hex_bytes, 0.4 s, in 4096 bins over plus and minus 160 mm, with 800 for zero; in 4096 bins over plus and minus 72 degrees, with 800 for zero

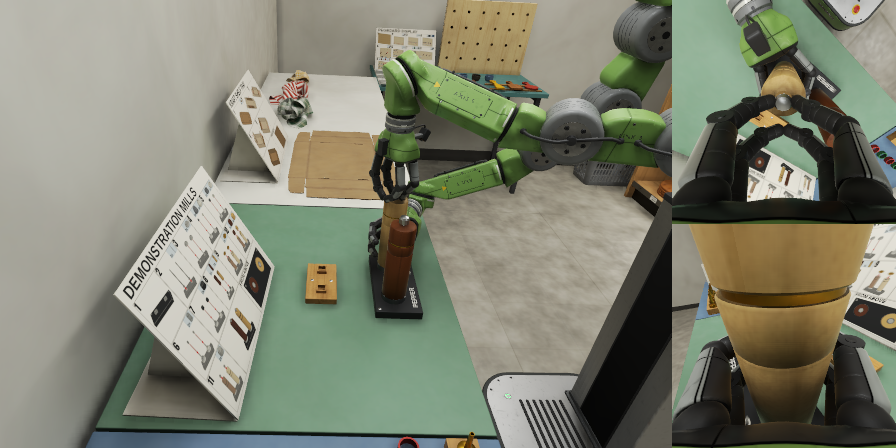R 136 580 841, -46 11 -88, -89 0 46, 24, tips 18 -20 146, 18 20 147, -18 20 147, -18 -20 147. L 142 456 872, 0 100 0, 60 0 -80, 14, tips 19 14 146, 18 -16 146, -18 -6 143, -18 6 143. Base. Camera 1480, 2 52 85, 100 -5 0

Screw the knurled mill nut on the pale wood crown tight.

800800800800800800CEC80080080080080080080080080080080080085574F8007FE7FED9EFFF800800800800800800800800800800800800800800800
